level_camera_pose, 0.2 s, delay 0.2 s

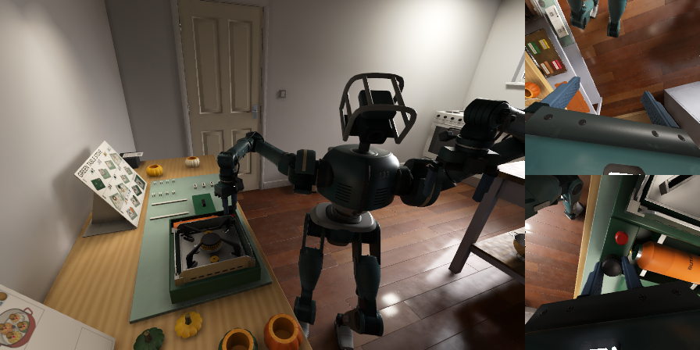R -118 526 813, 2 100 -2, -65 0 -76, 33. L 506 291 542, 0 100 0, 98 0 -18, 110. Base. Camera 618, 1 42 91, 100 -2 0
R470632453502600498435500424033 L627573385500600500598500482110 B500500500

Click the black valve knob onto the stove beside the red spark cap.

R470634453502600498435500424000
